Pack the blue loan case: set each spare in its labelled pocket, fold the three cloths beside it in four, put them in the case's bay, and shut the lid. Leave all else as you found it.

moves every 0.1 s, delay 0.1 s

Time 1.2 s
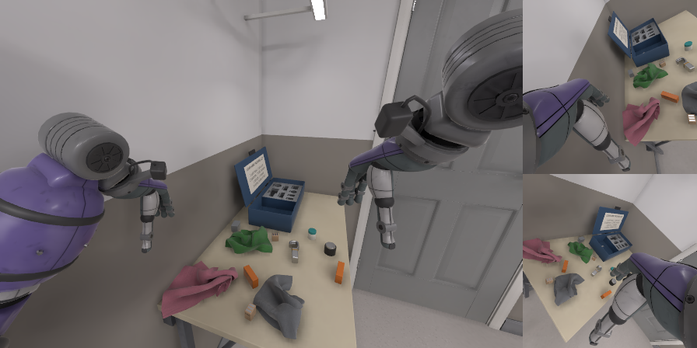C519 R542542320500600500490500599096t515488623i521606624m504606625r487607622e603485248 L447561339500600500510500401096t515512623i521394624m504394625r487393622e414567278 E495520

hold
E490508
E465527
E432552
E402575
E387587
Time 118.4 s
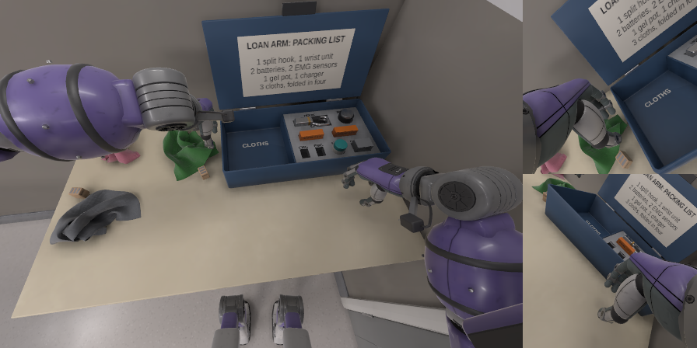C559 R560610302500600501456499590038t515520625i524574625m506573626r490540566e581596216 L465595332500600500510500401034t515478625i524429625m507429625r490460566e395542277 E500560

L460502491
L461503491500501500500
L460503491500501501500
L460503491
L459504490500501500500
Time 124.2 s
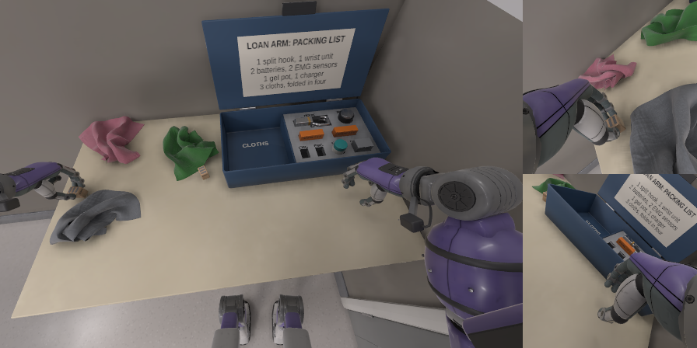C559 R560610302500600501456500590038t515520625i524574625m506573626r490540566e581596216 L372620308500600500498500400017t515469624i524436625m507436625r490459558e375525226 E500560

L511474503500503500500
L521475505499505500500
L530477508499505500500
L538480510500505500500
L541483511500506500500
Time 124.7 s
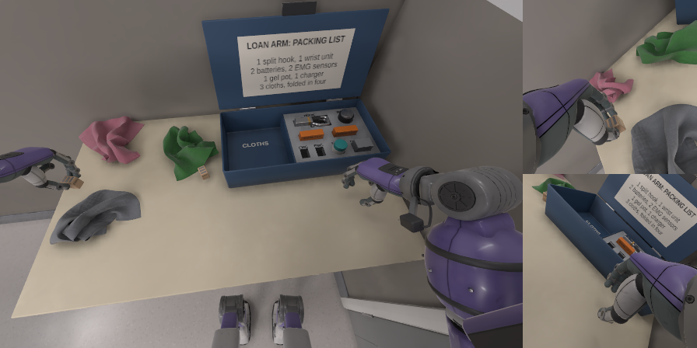C559 R560610302500600501456500590038t515520625i524574625m506573626r490540566e581596217 L382607310500600500491500400017t515469624i524437625m507436625r490458556e375522223 E500560

L541487511500507499500
L539490510500507499500
L538492509500508500500
L538492510500510500500
L537494510500510499500t502488497r500499500
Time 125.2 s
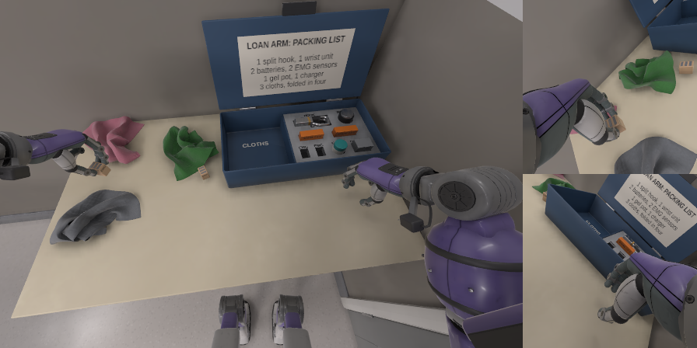C559 R560610302500600501456500590038t515520625i524574625m506573626r490540566e581596216 L403601316500600500478500402017t515469624i524437625m507436625r490458556e375524228 E500560

L538494510500510499500
L538494510500510500500
L538494510500510500500
L539495511500510500500
L538496511500510500500e504509526
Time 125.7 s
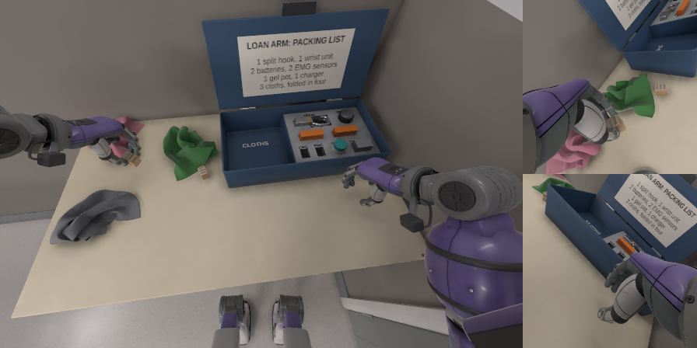C559 R560610302500600501456500590038t515520625i524574625m506573626r490540566e581596217 L423598321500600499460500408017t515469624i524437625m507437625r490457556e376530240 E500560

L539496510501510499500
L539495510501510499500
L538497508500509500500
L540497509500509500500
L540498508500510500500
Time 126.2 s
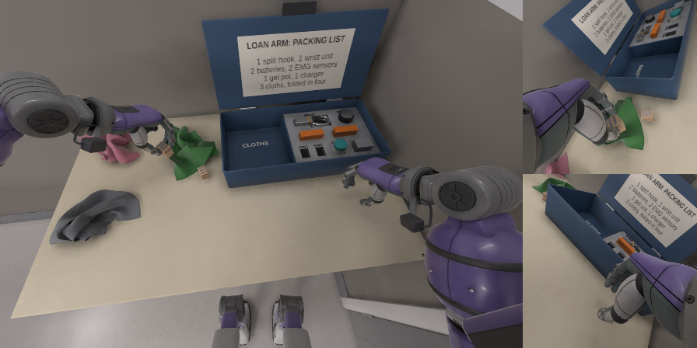C559 R560610302500600501456500590038t515520625i524574625m506573626r490540566e581596217 L444596327500600500445500417017t515469624i524437625m507437625r490457556e380535255 E500560

L540498507500510500500
L539498506500510500500
L539499505500510500500
L540500505500510499500e519505529
L540500504500509499500
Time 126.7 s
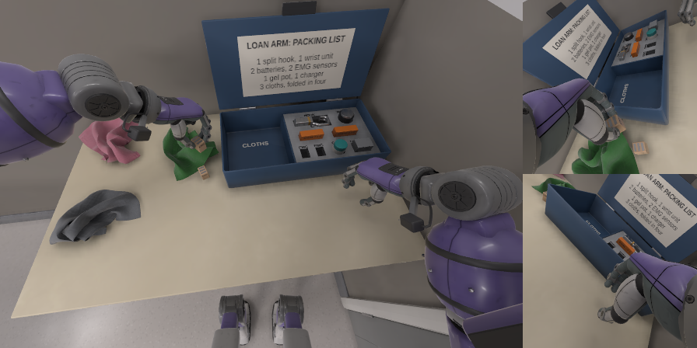C559 R560610302500600501456500590038t515520625i524574625m506573626r490540566e581596217 L465595330500600500430500429017t515469624i524437625m507437625r490457556e389540271 E500560

L539499503500509500500
L540500502501510500500
L539500502501510500500
L541500502500510500500
L541500502500509500500
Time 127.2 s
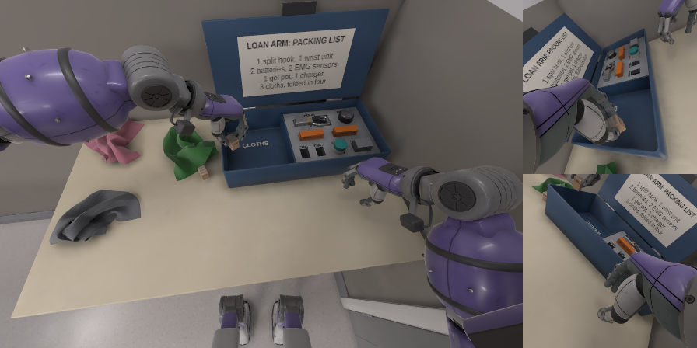C559 R560610302500600501456500590038t515520625i524574625m506573626r490540566e581596217 L487595332500600500418500442017t515469624i524437625m507437625r490457556e402544285 E500560

L541500502500509500500e530501523
L540500502500510500500
L540500502500510499500
L539501501500509499500
L540500501501509500500
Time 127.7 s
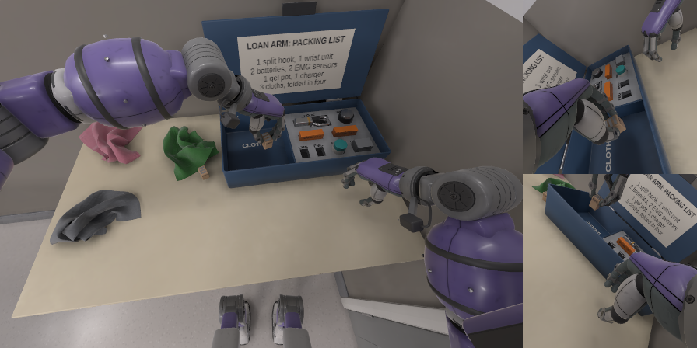C559 R560610302500600501456500590038t515520625i524574625m506573626r490540566e581596216 L508596333500600499409500458017t515469624i524437625m507437625r490457556e419545296 E500560

L539500502501510500500
L539500502500510500500
L537500503500509499500e535498511
L538502503501509499500
L539505504501508500500
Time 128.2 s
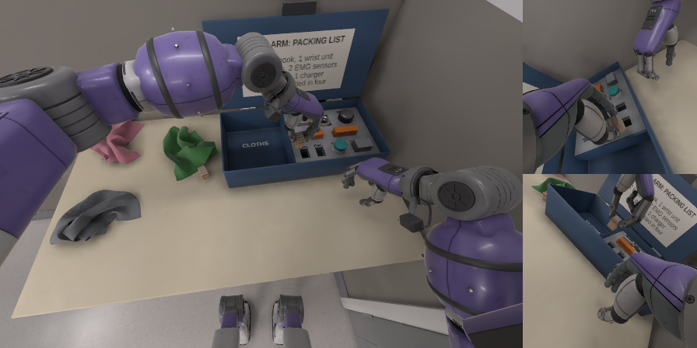C559 R560610302500600501456500590038t515520625i524574625m506573626r490540566e581596216 L529596334500600500403500474017t515469624i524437625m507437625r490457556e439546302 E500560

L536510503500507500500
L529516503500506500500
L517520502501504500500
L508520501
L501514500
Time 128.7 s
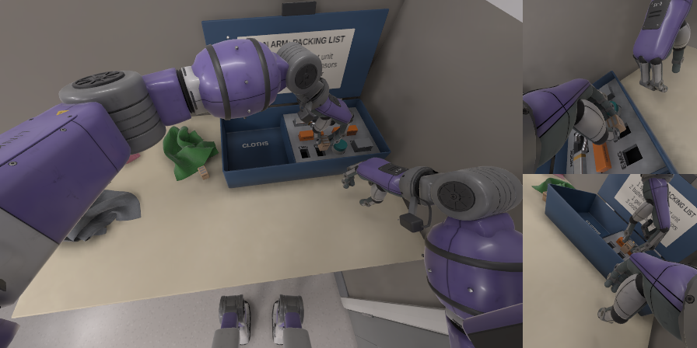C559 R560610302500600501456500590038t515520625i524574625m506573626r490540566e580596216 L544603336500600500401500485017t515469624i524437625m507437625r490457556e453550302 E500560

L500507500500500499500
hold
L500500500500500500500t503488497i498506498
hold
L499501501
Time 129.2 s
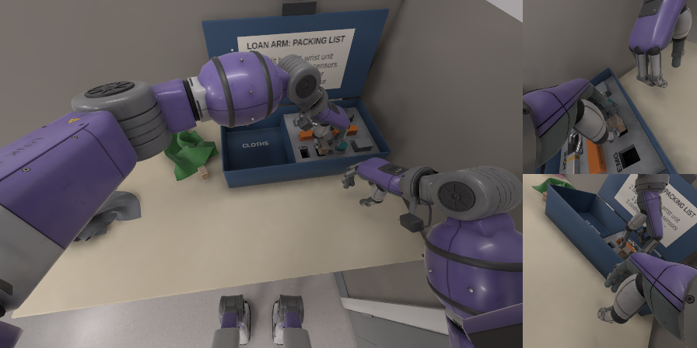C559 R560610302500600501456499590038t515520625i524574625m506573626r490540566e581596216 L544606336500600500401500485017t516469625i524436625m507437625r490457556e454551302 E500560

L499502502
L499503502
L500504501500500501500t500488497
L500504500
L500504500
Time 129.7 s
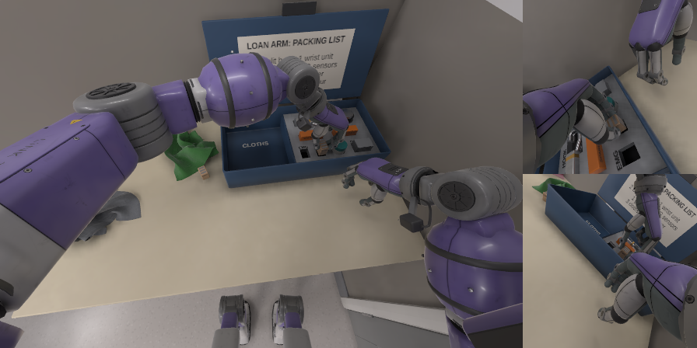C559 R560610302500600501456500590038t515520625i524574625m506573626r490540566e581596216 L544608337500600500401500485017t516469625i523436625m507437625r490457556e454552302 E500560

L499505500
L500500500
hold
hold
hold
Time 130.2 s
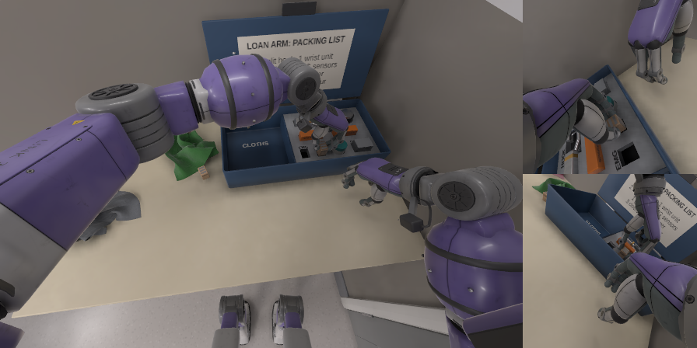C559 R560610302500600501456500590038t515520625i524574625m506573626r490540566e580596216 L544608336499600500401499485017t516469625i523436625m507437625r490457556e454552302 E500560

hold
hold
Lt499488496
L499500500500501500500
L499499500499503499500
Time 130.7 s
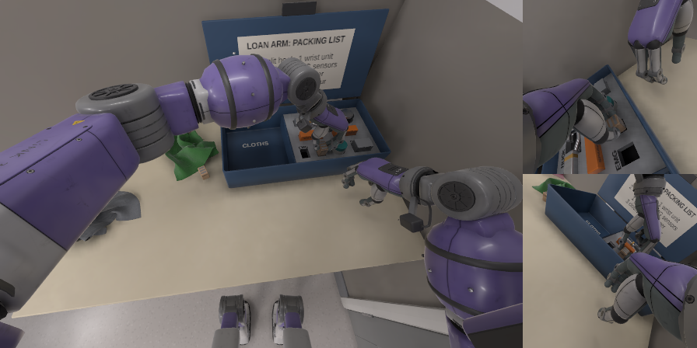C559 R560610302500600501456499590038t515520625i524574625m506573626r490540566e580596216 L543608336499600500401499486017t515469624i523436625m507437625r490457556e454552302 E500560

L500499500499504499500
hold
hold
L500501500
L500502500
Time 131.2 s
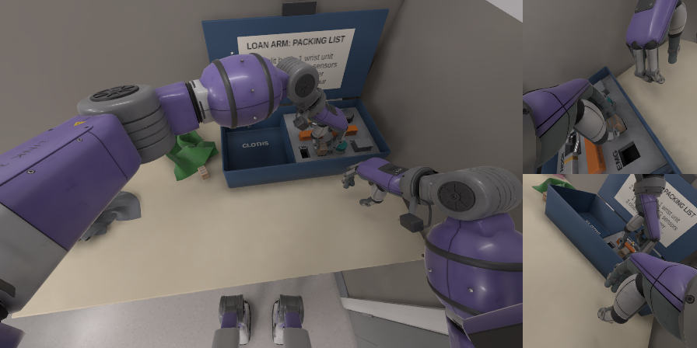C559 R560610302500600501456499590038t515520625i524574625m506573626r490540566e581596216 L543608336500600499401500489017t515469624i523437625m507437625r490457556e455553302 E500560

L500504500
L500505500
L500500500
hold
hold
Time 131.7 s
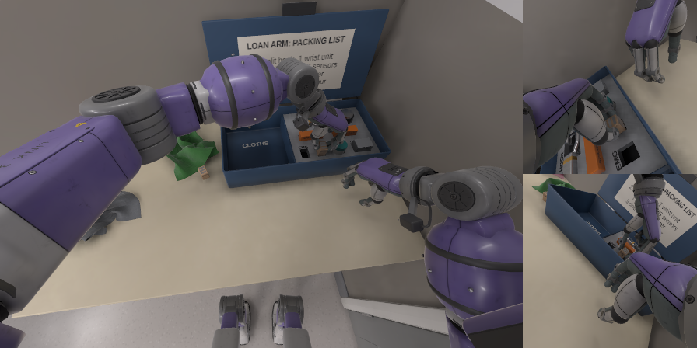C559 R560610302500600501456500590038t515520625i524574625m506573626r490540566e581596216 L544608336500600499401500489017t514469624i523436625m507436625r490457556e455553302 E500560

hold
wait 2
L500499500501500500500
L500498500501499500500
L501498500t502489497i500506498
hold
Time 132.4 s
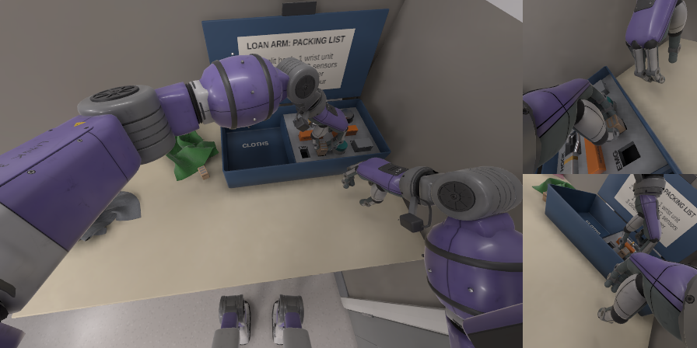C559 R560610302500600501456499590038t515520625i524574625m506573626r490540566e581596216 L544608336500600500401500488017t514469624i523436625m507437625r490457556e454553302 E500560

hold
hold
hold
L500502500
L500503500
L500503500
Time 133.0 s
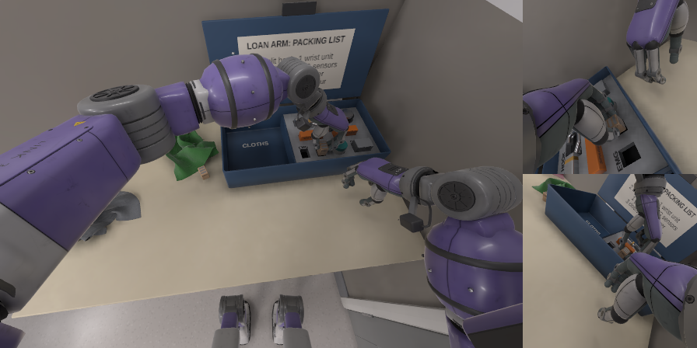C559 R560610302500600501456499590038t515520625i524574625m506573626r490540566e581596216 L544608337500600500401500488017t515469624i524436625m507437625r490457556e455553302 E500560

L500503500
L500504500
L500503500
L500503500
L500504500
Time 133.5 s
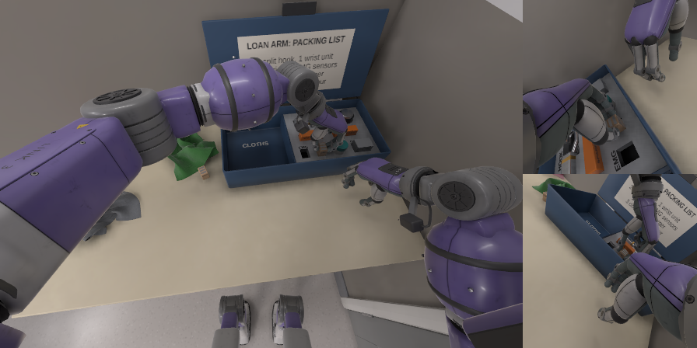C559 R560610302500600501456499590038t515520625i524574625m506573626r490540566e581596216 L544610337500600500401500488017t515469624i524437625m507437625r490457556e455554301 E500560

L500504500
L500499500
hold
L501499500
hold
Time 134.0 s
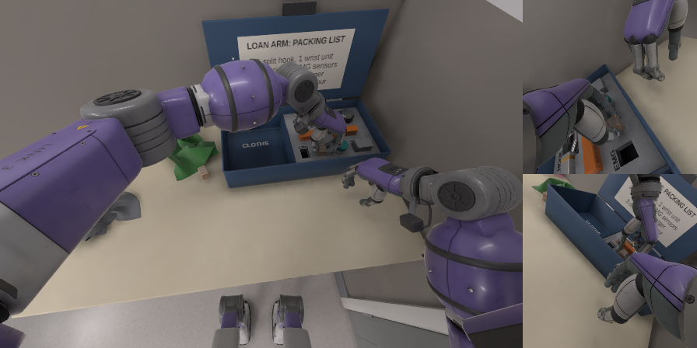C559 R560610302500600501456500590038t515520625i524574625m506573626r490540566e580596216 L544610336500600500401500488017t516470624i524437625m507437625r490457556e455554301 E500560

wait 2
Lt500492498i500504499m499503499
L500500500t500498500i500501500m500501500
Lt500501500i500499500m500499500
L499500500t500501500i500498500m500498500
Lt500501500i500498500m500497500
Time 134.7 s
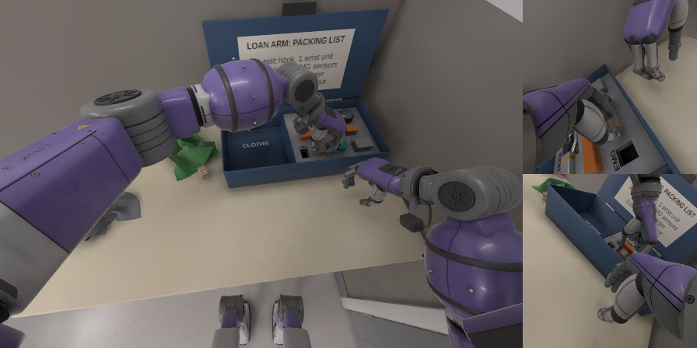C559 R560610302500600501456499590038t515520625i524574625m506573626r490540566e581596216 L544610336500600500401500488020t515472625i524436625m507437625r490457556e455554301 E500560

L500500500t500502500i500497500m500497500
Lm500497500
Li500499500m501496500
hold
Li500501500m501496501
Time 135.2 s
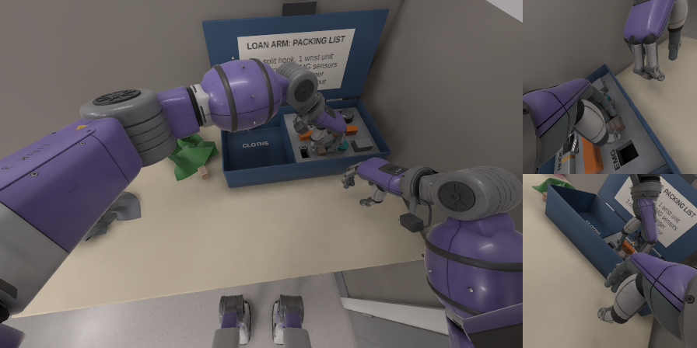C559 R560610302500600501456499590038t515520625i524574625m506573626r490540566e581596216 L543610337500600500401500488024t515474625i524433625m507435624r490457556e455554301 E500560

Lm500496501
Lm500496501
L500500499500500501500m500495501
hold
L500499500
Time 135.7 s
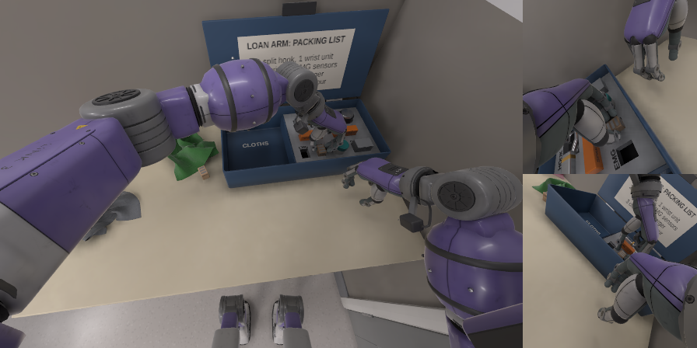C559 R560610302500600501456500590038t515520625i524574625m506573626r490540566e581596216 L543610336500600500401500488025t515474625i524434625m507433625r490457556e454554301 E500560

L501497500
L501493500
L500489500
L499487500m500502500
L498486500t500501500i500499500r500502504
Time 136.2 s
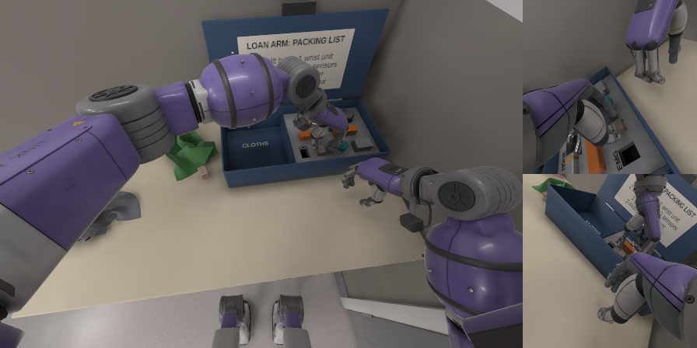C559 R560610302500600501456499590038t515520625i524574625m506573626r490540566e580596216 L543606336500600500401500488027t515474625i524434625m507430625r490457556e454552302 E500560

L497484500r500501505
L496485500m499501500r500501505
L495488500r500501506
L496491499i500499501
L497493500r500501504
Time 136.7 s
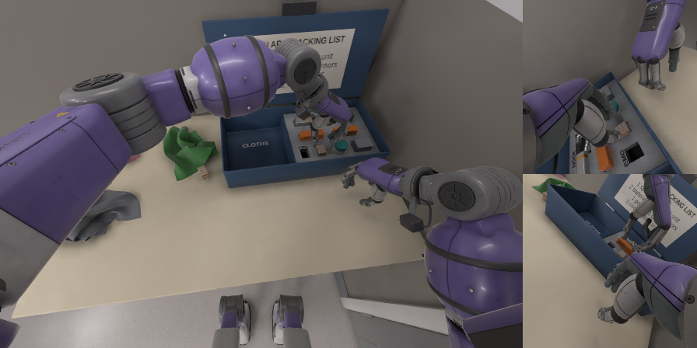C559 R560610302500600501456499590038t515520625i524574625m506573626r490540566e581596216 L541599336500600500401500488027t515474625i524433625m506432625r490459563e451549303 E500560

L498496500i500499500
hold
hold
hold
L494500499500499500500t500503500i500497500m500497500
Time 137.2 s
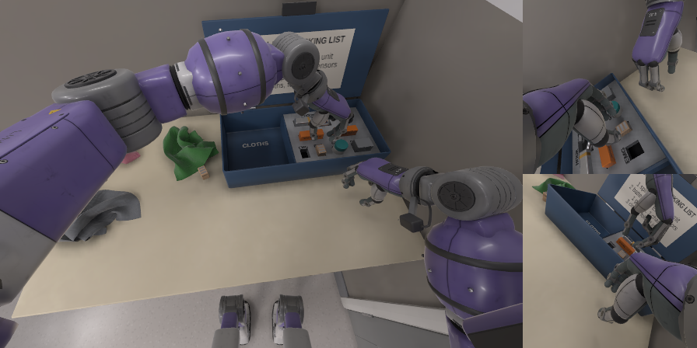C559 R560610302500600501456500590038t515520625i524574625m506573626r490540566e581596216 L541597336500600500401500488027t515474625i524432625m506432625r490460566e450548303 E500560

L487500498500498500500
L479500497500497500500
L474499497500497500500e472498497
L470499497500496500500e468497496
L468499496500496500500e467498494
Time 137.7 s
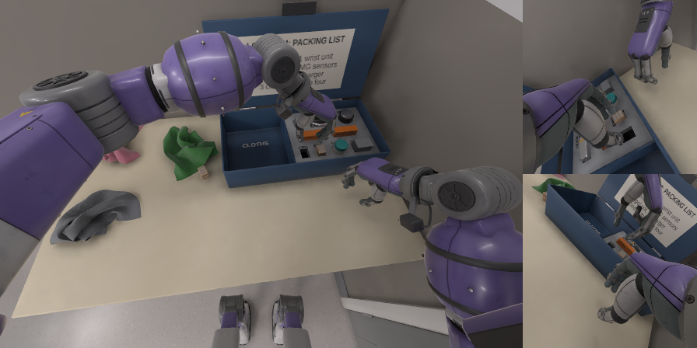C559 R560610302500600501456499590038t515520625i524574625m506573626r490540566e581596216 L530597335500600501402500483033t515477625i524429625m506429625r490460566e438548302 E500560

L466500495499496500500e467500491
L466500496499496500500e468500490
L467500496499496500500e469499489
L467500496500496500500e469499487
L467499496500496500500e470498486
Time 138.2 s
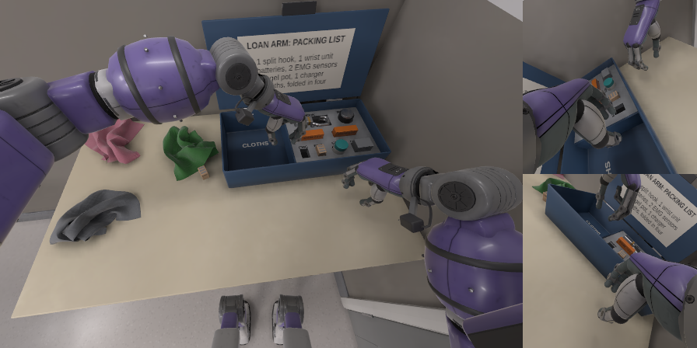C559 R560610302500600501456499590038t515520625i524574625m506573626r490540566e580596216 L512597332500600500403500475033t515477625i524429625m506429625r490460566e421547296 E500560

L467501496499496500500e471498485
L466501496499495500500
L465500496500495500500
L464501495500496500500
L463501495500496500500
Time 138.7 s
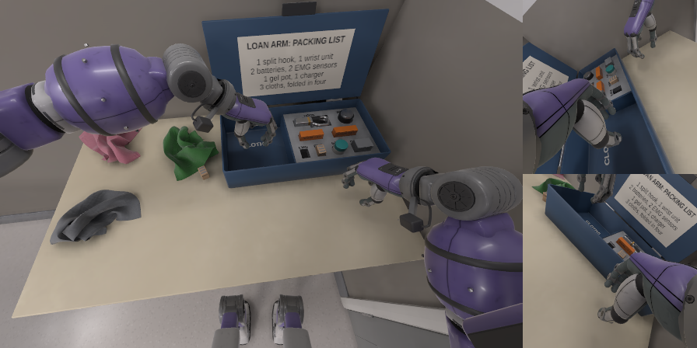C559 R560610302500600501456499590038t515520625i524574625m506573626r490540566e580596216 L493597330501600500405501467033t515477625i524429625m506429625r490460566e406546287 E500560

L462502495500496500500
L462502495500496500500
L462503495499496501500
L464503496499496501500e479491478
L466503496500496500500e481491478
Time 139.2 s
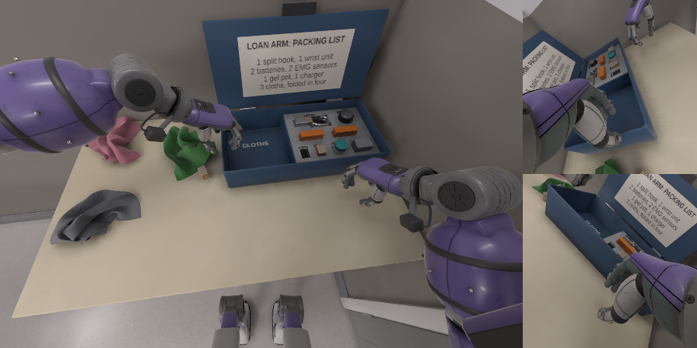C559 R560610302500600501456499590038t515520625i524574625m506573626r490540566e581596216 L473598327500600500408500460033t515477625i524429625m506429625r490460566e392544274 E500560

L468504497500495500500e483494478
L474505497500495500500e488495483
L480507497500496500500
L483516497499497500500
L486526498499498500500
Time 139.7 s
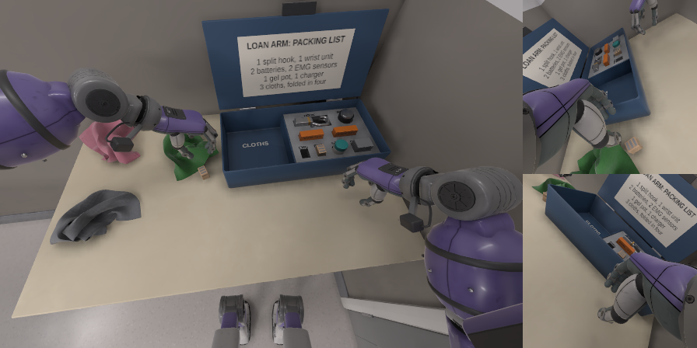C559 R560610302500600501456499590038t515520625i524574625m506573626r490540566e580596216 L460602325501600500412501453033t515477625i524429625m506429625r490460566e386542264 E500560

L491532499500498501500
L495535500
L499533500
L500530500
L501522500
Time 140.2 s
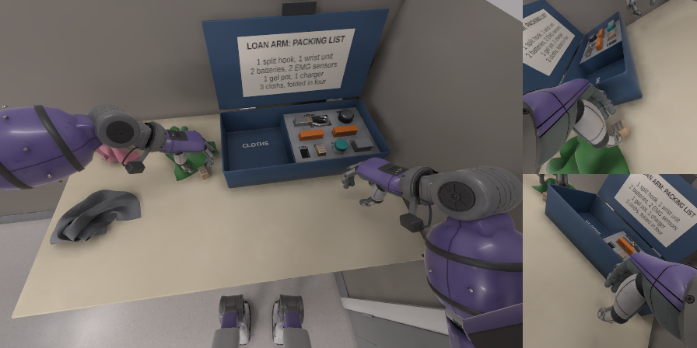C559 R560610302500600501456500590038t515520625i524574625m506573626r490540566e581596216 L458619325500600500412500452033t515477625i524429625m506429625r490460566e388548264 E500560

L500517500
L501509500
hold
L500500500
hold
Lt500495500i500502500m500503500
Lt500493500i500505500m500505500
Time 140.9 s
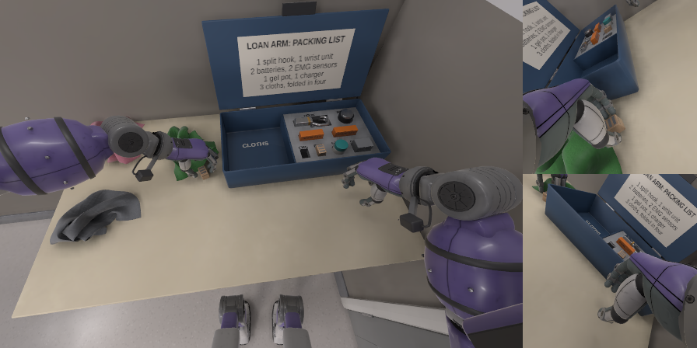C559 R560610302500600501456499590038t515520625i524574625m506573626r490540566e581596216 L458624325500600500412500452033t515477625i524429625m506429625r490460566e388550264 E500560

L500499500m500505500
Lt500494500i500505500m500505500
Lt500495500i500505500m500505500
Lt500495500i500505500m500505500
Lt500497499i499501500m500502499
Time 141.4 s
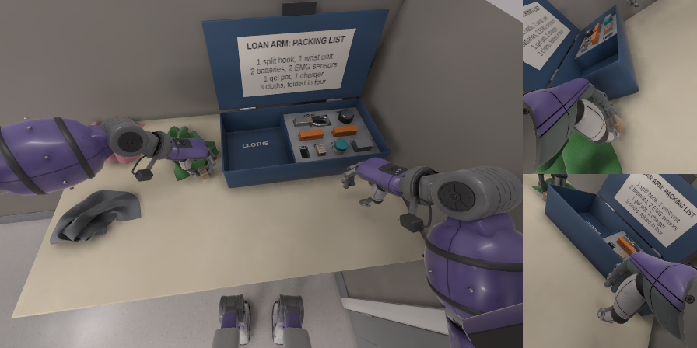C559 R560610302500600501456500590038t515520625i524574625m506573626r490540566e581596216 L458624325500600500412500452019t515470625i524435626m506436626r490460566e388550264 E500560

Lt501492497i499502499m500503498r500500499
Lt501486495i499504498m500505497r500500497
Lt501486495i499506498m500506497
Lt501487496r500500497
Lr500500497
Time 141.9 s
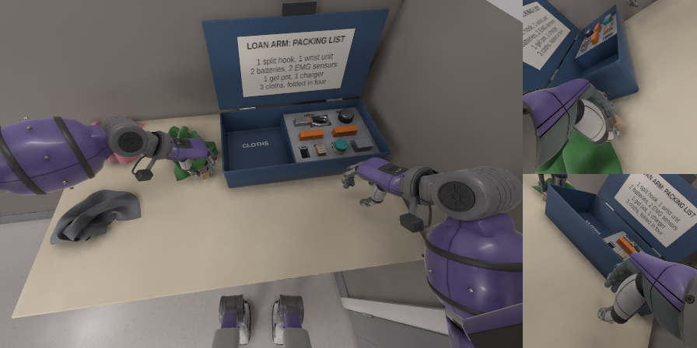C559 R560610302500600501456500590038t515520625i524574625m506573626r490540566e581596216 L458624325500600500412500452017t515468624i524435625m506436625r490460563e388550264 E500560

hold
Lr500500497
hold
Lr500499497
hold
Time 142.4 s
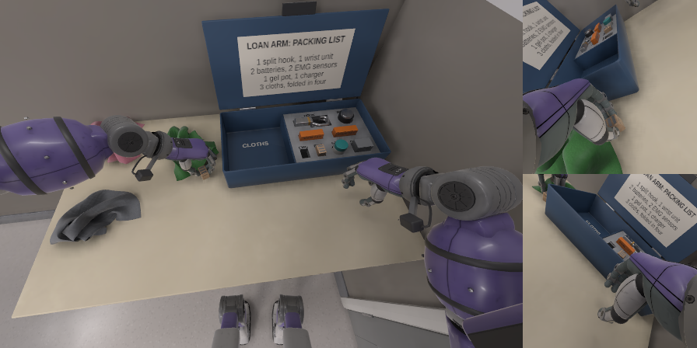C559 R560610302500600501456499590038t515520625i524574625m506573626r490540566e581596216 L458624325500600500412500452017t515468624i523435625m506436625r490459559e388550264 E500560

hold
Lt500488497r500499498
hold
hold
hold
L500494500
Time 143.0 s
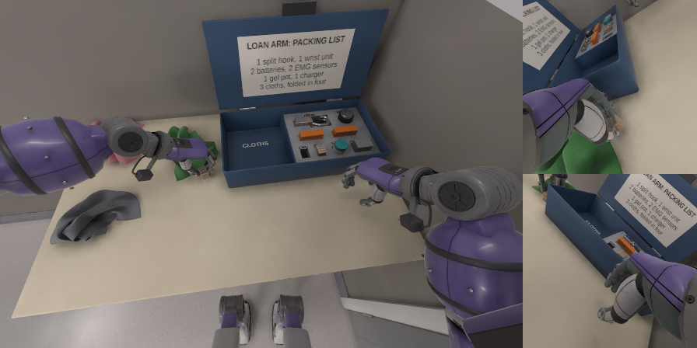C559 R560610302500600501456499590038t515520625i524574625m506573626r490540566e581596216 L458624325500600500412500452017t515468624i523436625m506436625r490458556e388550264 E500560

L499487500
L499478500
L500473500500499499500
L500468500500500499500
L501465500500501500500e495483500
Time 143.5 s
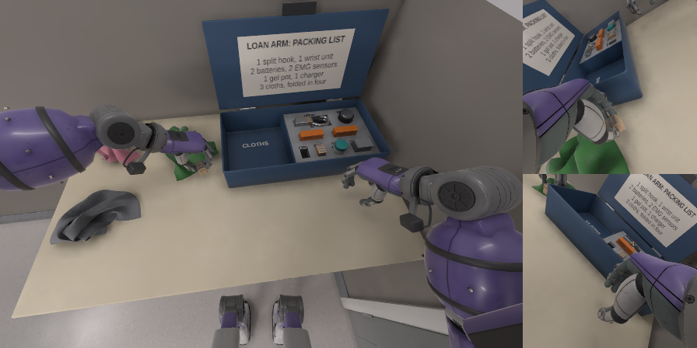C559 R560610302500600501456499590038t515520625i524574625m506573626r490540566e581596216 L457614325501600500413501451017t515468624i523436625m506436625r490458556e386546263 E500560

L504463501500501500500
L507464502500502500500
L511474502500503500500
L514485502500504500500
L520493502499504500500
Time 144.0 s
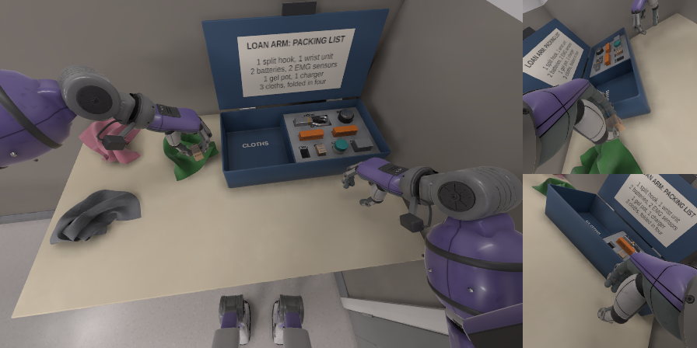C559 R560610302500600501456499590038t515520625i524574625m506573626r490540566e581596217 L461597325500600501411501454017t515468624i523436625m506436625r490458556e386540266 E500560

L526495504500504500500
L532496505500505500500
L536497505500505500500
L538498505500505500500
L540498505500505500500e525504527
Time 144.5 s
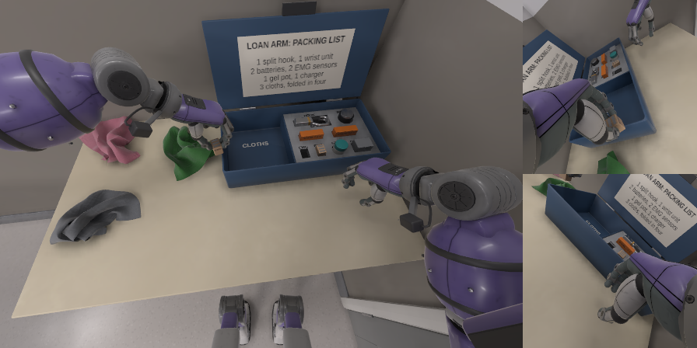C559 R560610302500600501456500590038t515520625i524574625m506573626r490540566e581596216 L477595328500600500407500462017t515468624i523436625m506436625r490458556e396544278 E500560

L539499505500505500500e526502525
L538499505500505500500
L536499505501505499500
L535500504501504499500
L535501504500504500500
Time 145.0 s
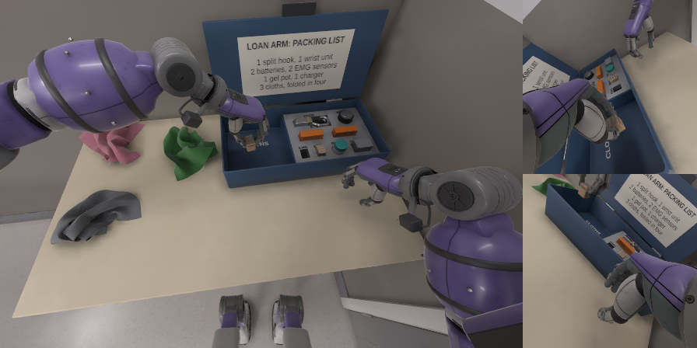C559 R560611302500600501456500590038t515520625i524574625m506573626r490540566e580596216 L497595331501600500404501471017t515468624i523436625m506436625r490458556e410546290 E500560

L535501505500505500500
L535502505500505500500
L534502504501504500500e529500514
L534503504501505500500e530500513
L532504504500505500500e530502511
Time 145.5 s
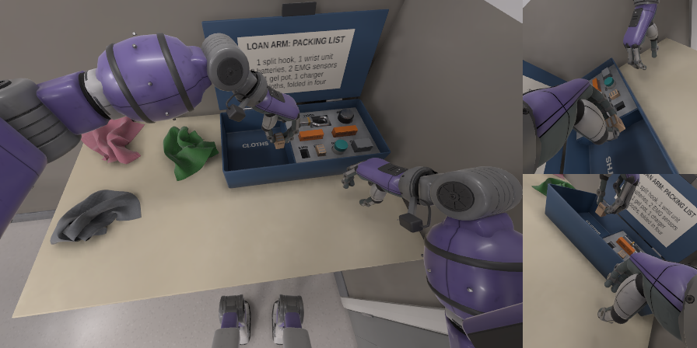C559 R560611302500600501456500590038t515520625i524574625m506573626r490540566e580596216 L516596333500600500402500479017t515468624i523436625m506436625r490458556e427547299 E500560

L531506504500504499500e530504508
L530509504
L523515503501501500500
L516521501
L509521500
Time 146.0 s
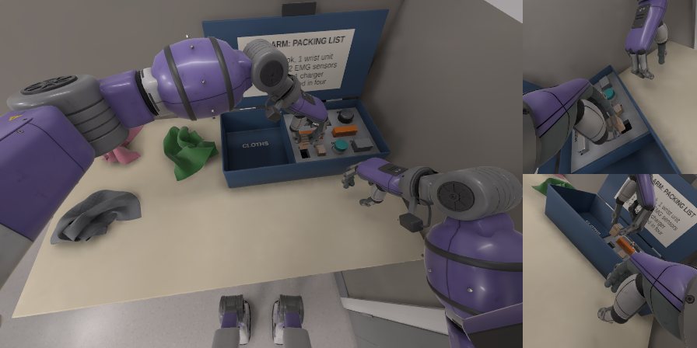C559 R560611302500600501456500590038t515520625i524574625m506573626r490540566e580596216 L530601335500600500401500485017t515468624i523436625m506436625r490458556e441551301 E500560

L502516500
L500509501
hold
L500500500
hold
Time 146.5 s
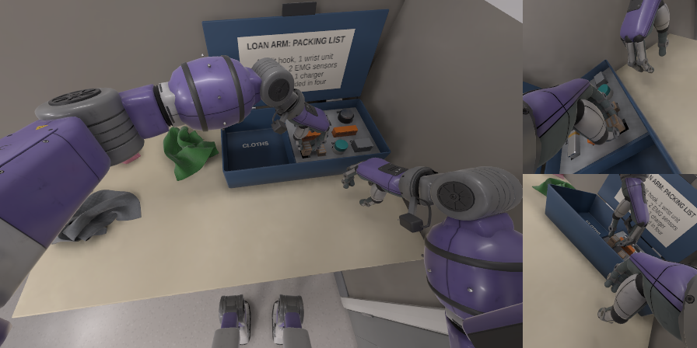C559 R560611302500600501456499590038t515520625i524574625m506573626r490540566e580596216 L532607335500600501401501485017t515468624i523436625m506436625r490458556e442553300 E500560

hold
L500500499
L500500497
L500501497
hold
L500502500
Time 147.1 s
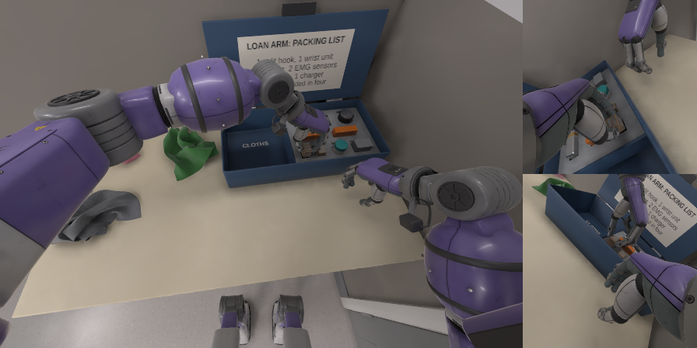C559 R560611302500600501456499590038t515520625i524574625m506573626r490540566e580596216 L532607334500600501401501485017t515468624i523436625m506436625r490458556e441553300 E500560

hold
L500502500
L500502500
L500503500
L500503500
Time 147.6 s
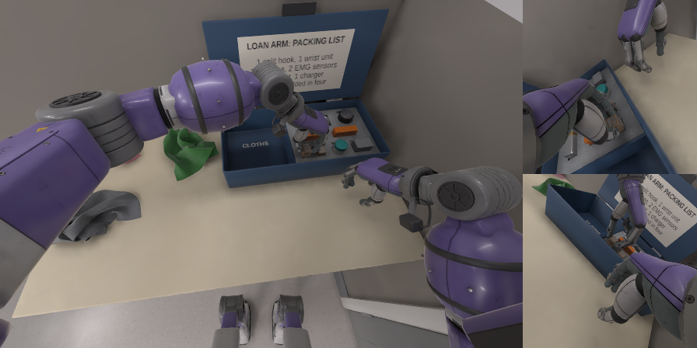C559 R560611302500600501456499590038t515520625i524574625m506573626r490540566e580596216 L532608334501600501401501485017t515468624i523436625m506436625r490458556e441554300 E500560

L500504500
L500500500
hold
hold
hold
hold
